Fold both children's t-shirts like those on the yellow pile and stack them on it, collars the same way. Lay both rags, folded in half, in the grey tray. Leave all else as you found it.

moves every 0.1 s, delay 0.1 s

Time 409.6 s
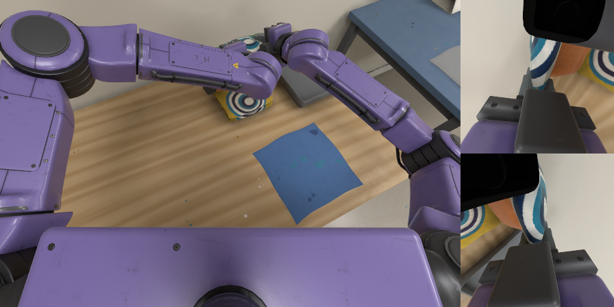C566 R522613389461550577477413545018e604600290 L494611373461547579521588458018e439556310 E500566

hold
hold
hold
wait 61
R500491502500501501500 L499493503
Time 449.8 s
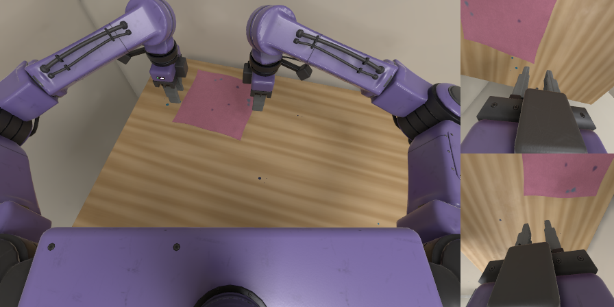C566 R518625345501600499513501599031e590582305 L465625352500600500487500401033e401580299 E500566

R477514535501506501500 L514515536501506500500e531511515
R481515532501506500500 L512515533501506500500
R485516528501506500500 L510516531501506500500
R489518525501505500500 L508517529501506499500
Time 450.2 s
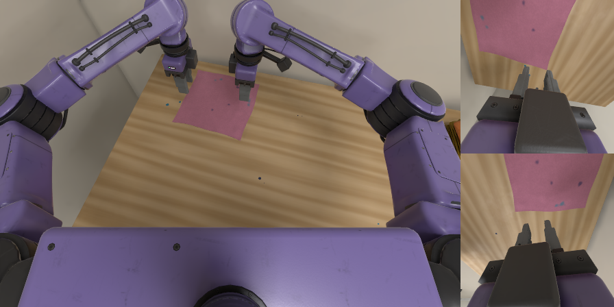C566 R511630356500600499520501598031e579584308 L469630363500600500480500402033e411583304 E500566

R493520521501505500500 L507520526500505499500
R497524519501504500500 L505524524500504500500
R498529516501504500500e486514499 L504529521501504500500e523514504
R499534515501504500500e486517497 L502534520501504500500e522516502
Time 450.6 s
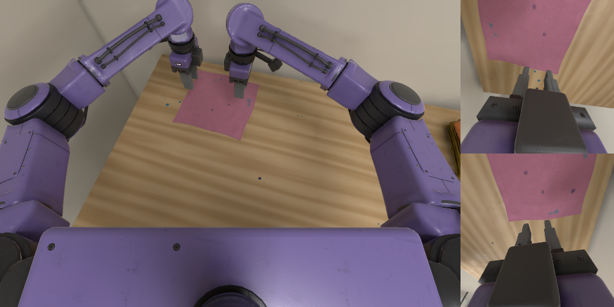C566 R509638362500600500525500597031e573587308 L471637372500600499475499403033e419585306 E500566

R500538513501504500500e487518496 L500539517501504500500e520517501
R500539510501504501500e489517496 L498540515501504500500e518516501
R500529506 L498530510
R500516503 L499517505
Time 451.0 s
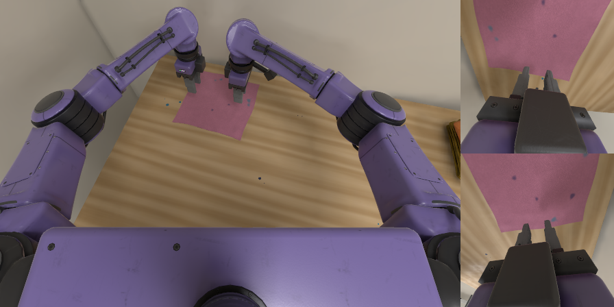C566 R509650366500600500529500596031e569592307 L471649376500600500471500404033e425590306 E500566

R500505501500500500500
hold
hold
hold
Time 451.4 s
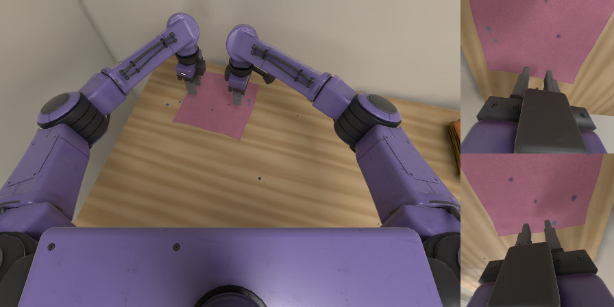C566 R509651366500600500529500596031e569593307 L471651377500600500471500404033e426591306 E500566

R500510500 L500510502
R500520500 L500520502
R500526499 L501526502
R500525499 L501524502
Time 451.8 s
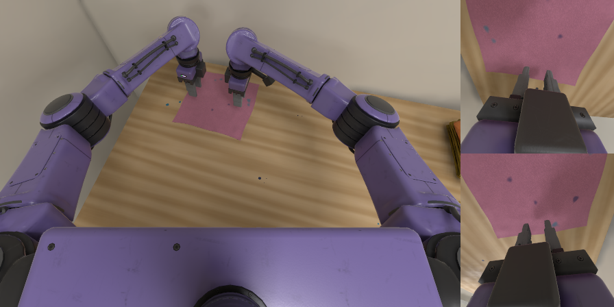C566 R509655366500600500529500596031e568594307 L471655378500600500471500404033e427592306 E500566

R500520499e497510496 L501520501
R500515500 L500516500
R500512500 L500512500
R500510500 L500509500
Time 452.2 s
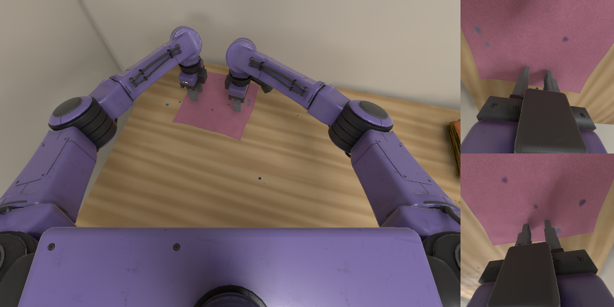C566 R509661366500600500529500596031e567596306 L471661378500600500471500404033e429594306 E500566

R500507500 L500507500
R500505500 L500505500
L500503500
hold
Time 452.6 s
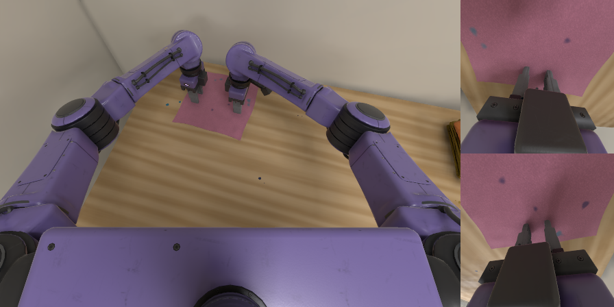C566 R509663366500600500529500596031e566597306 L471663378500600500471500404033e430594306 E500566

L500501500500500500497
R500501500
hold
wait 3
R500501500500500500495 L500501500500500500495
